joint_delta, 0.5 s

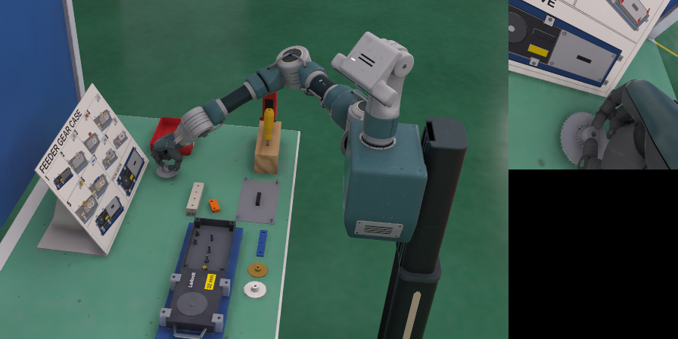R joints 90 59 -112 91 -130 53 -102, 618 -339 18, 1 0 -100, 91 -42 0, 4, tips 18 32 107, 18 60 108, 6 43 65, -9 40 58, -21 40 52. Torso joints 691. Base. Camera 220 1228 1236, 7 -79 -60, -99 -11 3

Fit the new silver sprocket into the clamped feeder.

R601510479543566555463496t501506497i501492496m500501498r499501499l500502498 T488 B500500500
